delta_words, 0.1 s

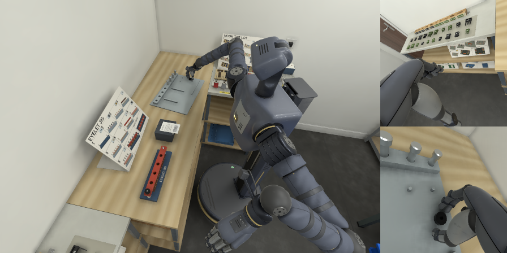R 24 962 1372, 0 100 0, -53 0 85, 40, tips 15 19 124, 24 74 126, 6 74 125, -10 40 66, -21 40 60. L 125 673 142, 0 100 0, 91 0 42, 96, tips 15 12 123, 21 -106 124, 4 -106 125, -13 -107 122, -28 -104 102. Base. Camera 990, 2 76 65, 100 -2 0

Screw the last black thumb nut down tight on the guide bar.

R down 3 tipaway 0 close 1t500500500i500500500m500500500r500500500l500500500 L right 0 B500500500
